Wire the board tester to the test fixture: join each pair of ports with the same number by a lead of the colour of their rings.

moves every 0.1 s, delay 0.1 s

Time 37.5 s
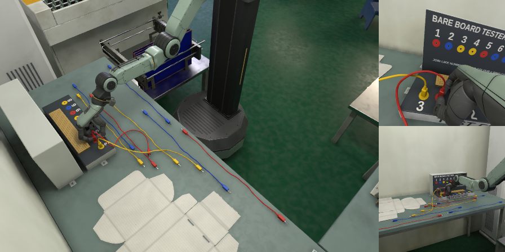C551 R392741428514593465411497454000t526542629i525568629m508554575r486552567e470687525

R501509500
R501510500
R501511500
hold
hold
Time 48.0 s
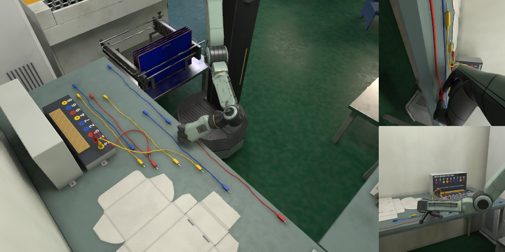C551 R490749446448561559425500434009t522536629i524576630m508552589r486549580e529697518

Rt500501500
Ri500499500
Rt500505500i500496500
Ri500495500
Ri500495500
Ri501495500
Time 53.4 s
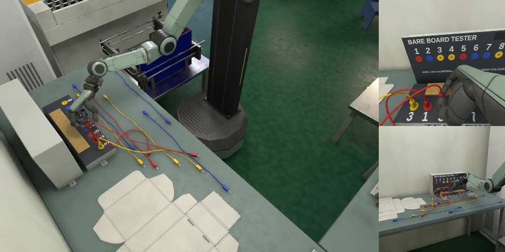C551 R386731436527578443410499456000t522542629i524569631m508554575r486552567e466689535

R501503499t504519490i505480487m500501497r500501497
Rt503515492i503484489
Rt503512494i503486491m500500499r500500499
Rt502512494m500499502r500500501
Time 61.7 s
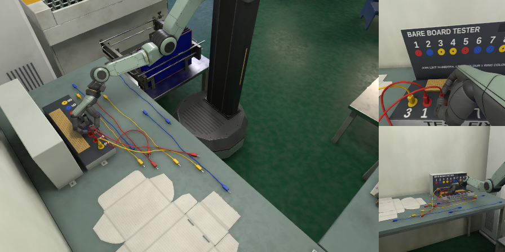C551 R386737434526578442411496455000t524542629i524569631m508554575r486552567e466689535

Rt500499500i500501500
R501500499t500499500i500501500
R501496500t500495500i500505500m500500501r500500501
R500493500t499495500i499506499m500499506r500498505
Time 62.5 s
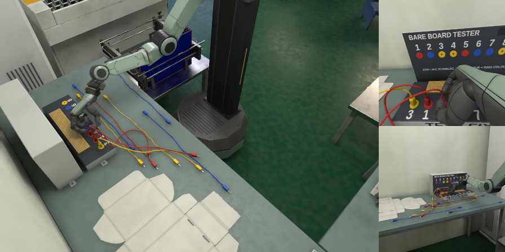C551 R386734434526578442411497455009t523536629i524576631m508552584r486551573e466690535

Rr500498504
Rr500499503
Ri500498500m500500501
Rt500503500i501495500
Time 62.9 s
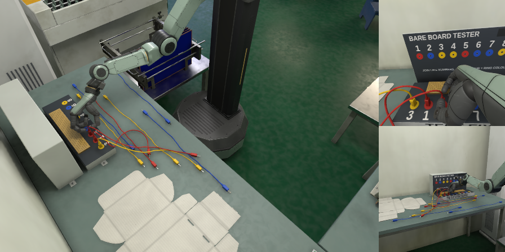C551 R386733434526578442411497455007t522538629i524575631m508552589r487548579e466690535

Rt500503500i501495500
Rt500504500i501495500
Ri501495500
Rt499503500i500495500
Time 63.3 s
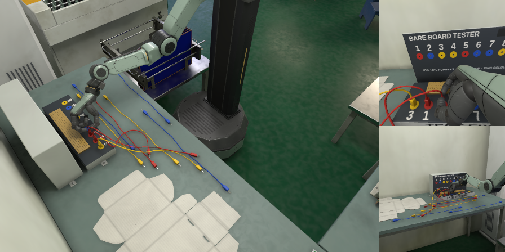C551 R386733434526578442411497455000t523541629i525569631m508552590r487548580e466690535

Rt500503500i500495500
Rt500504500i500495500
R500501500t500504500i500500499
R501504500t500505497i501494496
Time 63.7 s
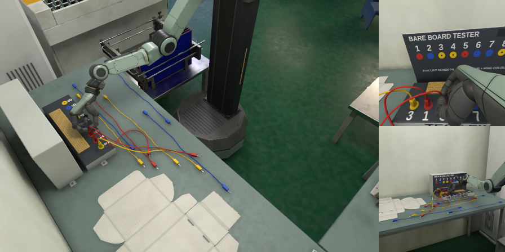C551 R386733434526577442411497455000t522544629i525565632m508552590r487548580e466690535

R501508500t502516490i503483489m500500497r500500497
R500512500t504526483i506474482m500499496r500500496
R501517500t505530480i507472479m500500496
R501522500m500500496r500500496
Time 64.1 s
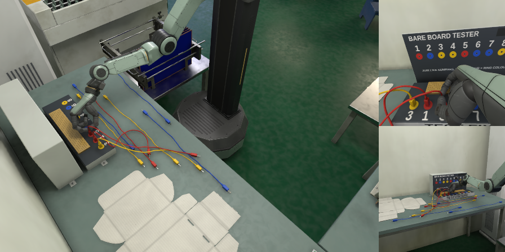C551 R386733434525577442411496456000t523544629i526565631m508552586r487548577e466689535

R501527500i506472478m500500496
R501529500m500500496r500500497
Rm500500496r500501497
R503525498
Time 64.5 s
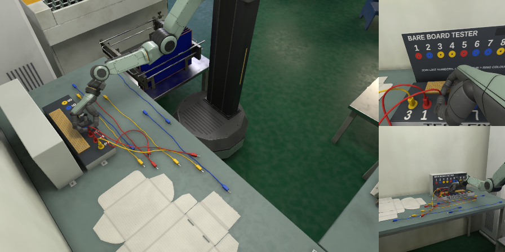C551 R386734435525577441410495456000t525544628i525565631m508552581r487548573e465689535

Rt502530481i506472479m500500496r500501497
hold
R503524498m500501498r500501497
R503518498
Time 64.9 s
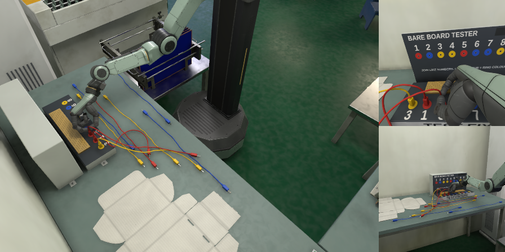C551 R386734435525577441410495456000t525544628i525565631m508552577r487550569e465689535

R503511498m500502499r500502499
R502507497
R502503498
R502501498
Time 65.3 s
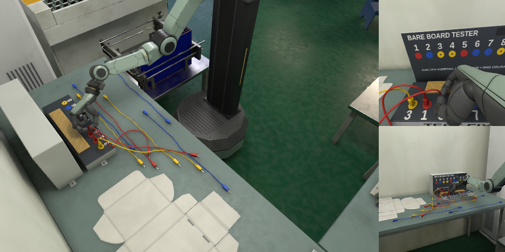C551 R386734435526577442410496456000t525544629i525565631m508554576r487552568e466690535

R502500497
Rt503530479i507471477
R502500498
hold
hold
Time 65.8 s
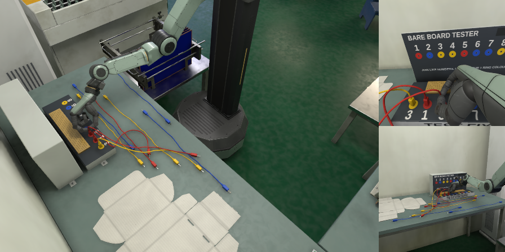C551 R386734435526578442410497456000t524546629i524566633m508554576r487552568e466690535

hold
R501502497t502521486i505479483m500499503r500499502
Rt500503495i501497493m500498509r500499506
R501503498t499490501i499511498m500498511r500496509
R501503498t499487502i499513499m500500505r500497508
Rt498485503i498513501m500500503r500499506
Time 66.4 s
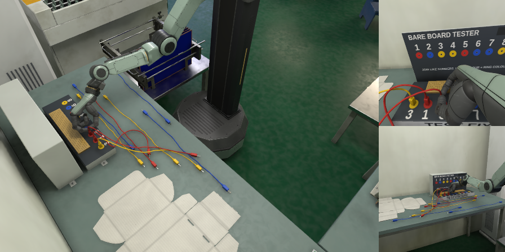C551 R386734435526577442411497455000t523545627i525568629m508552584r487550574e466690535

R500498502t498490501i499505501m500500504
R498491504t500499499
R497485508501500501500i500499500
R496482514502500501500
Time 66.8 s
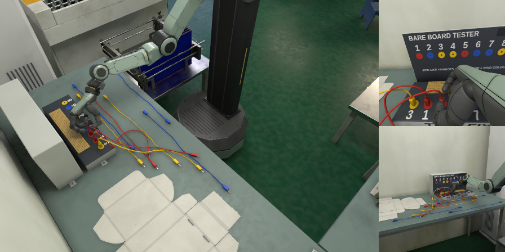C551 R386733435526578442411497455016t522531629i523580631m508552589r487549580e466690535

R496477523504499503500t500501500
R496474532508498505500t500501500
R497473541512498507500
R498474548515498509500
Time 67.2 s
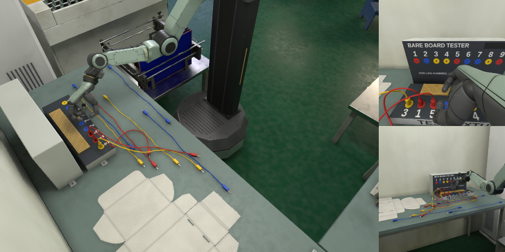C551 R384723445522583448411495454013t522533629i523579630m508552590r487549580e467693539

R500478553517498510500
R500482557518497511500
R500489560519497511500
R500495561519497511500
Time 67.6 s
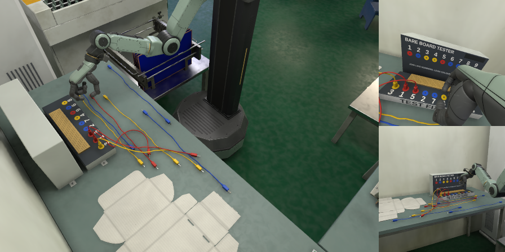C551 R383714469509595470413493451013t522534629i523579630m508552590r487549580e470697545

R500502561520497511500
R500507560520497511500
R500514559519497511500
R500519558519498512500
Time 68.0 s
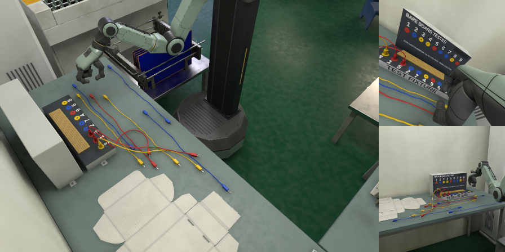C551 R383714497493600497416492446013t522534629i523579630m508552590r487549580e476702552

R500522557520498512500
R500524557520498512500
R500523556519497512500
R500521556519497512500
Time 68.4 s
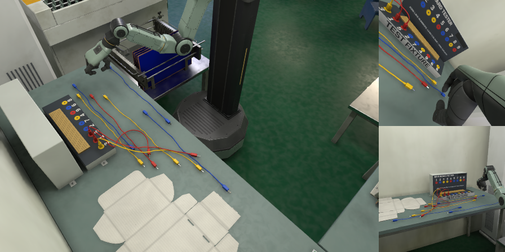C551 R382723523475594524419493441013t522534629i523579630m508552590r487549580e488709561

R501518555519498512500
R501516554519498512500
R500515549518498511500
R500515542516499509500
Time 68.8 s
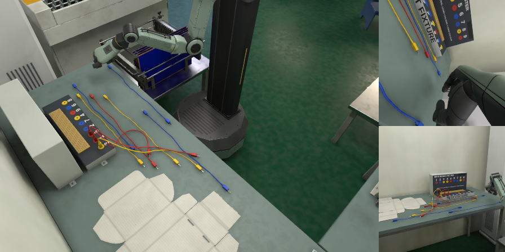C551 R382730548458578546423496437013t522534629i523579630m508552590r487549580e503713569

R500515532512499507500
R501515523508499506500
R501512512505499503500
R500508505502500501500
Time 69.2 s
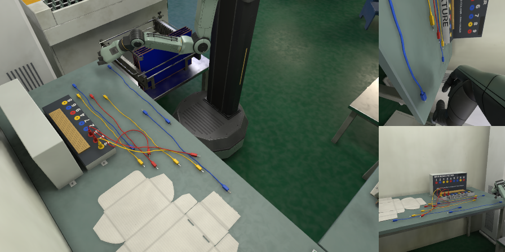C551 R381736564449563558424499435013t522534629i523579630m508552590r487549580e513715573

R499504501
hold
hold
hold
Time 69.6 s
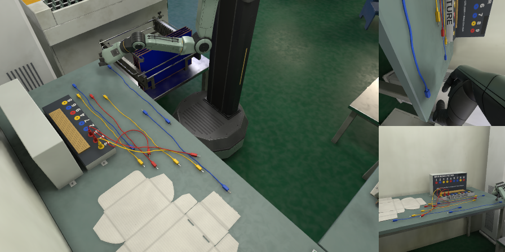C551 R381738565449562560424500435013t522534629i523579630m508552590r487549580e514715573

R500504500t500502500i500497500
R500509500t500504498i501495498m500500499r500500499
R500515501t500501500i500499500m499500500r500499500
R500518501t500501499i500498499
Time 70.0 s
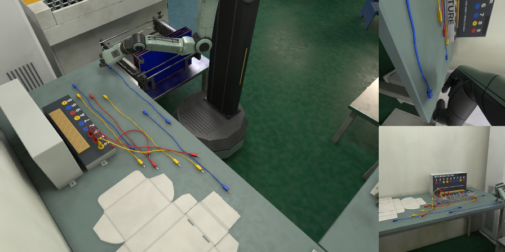C551 R381740565449562559424500435009t522536628i524575629m508552589r487549579e514715573

R500518501501501501500t500507498i501493498m500500497r500500498
R500515500t500499500i500500501m500501500r500501500
R500511500500500500500t500498501m500500501
R500506501m500500502
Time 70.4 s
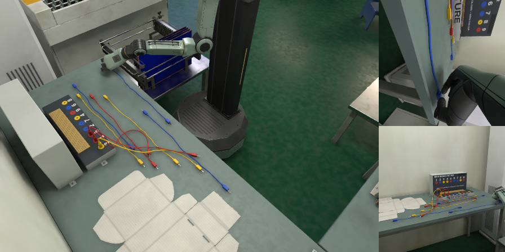C551 R381748565449561560424500436006t522538627i524574630m508553588r487549579e515715573

R500503501r500500501
R500501500
hold
Ri500501500
Rt500501500i500498500
Rt500505500i501495500
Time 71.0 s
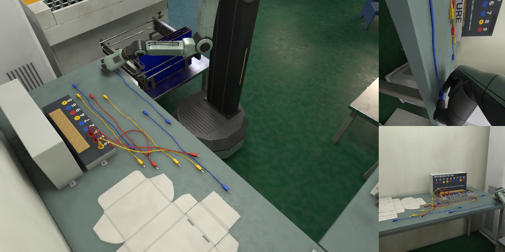C551 R381749566449561560424500435009t522536628i524576631m508552590r487549580e515715573

hold
Ri501495500
Ri500495500
Rt500497500i500499500
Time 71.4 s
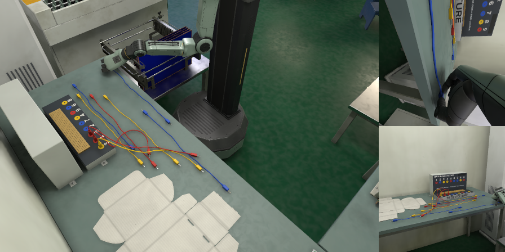C551 R381749566449561560424500435002t522541629i525571631m508552590r487549580e515715573

Rt501508495i502491494m500500498r500500498
Rt502518490i503483489m500500496r500500496
Rt502518491i503484490
Rt502514494i501486493m500500496r500500496
